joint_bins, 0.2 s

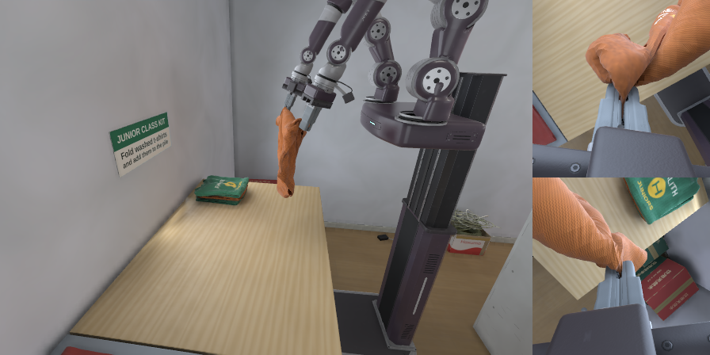R joints 2 23 -4 132 0 9 -68, 444 -199 468, 33 -1 -94, 87 -39 31, 3. L joints -11 -7 34 124 0 8 -36, 376 130 468, 33 -6 -94, -69 -70 -20, 6. Torso joints 994. Base. Camera 428 956 647, 8 -91 -40, -100 -9 2

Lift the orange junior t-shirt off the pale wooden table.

128 128 128 128 128 128 128 2 128 128 128 128 128 128 128 13 128 124 124 142
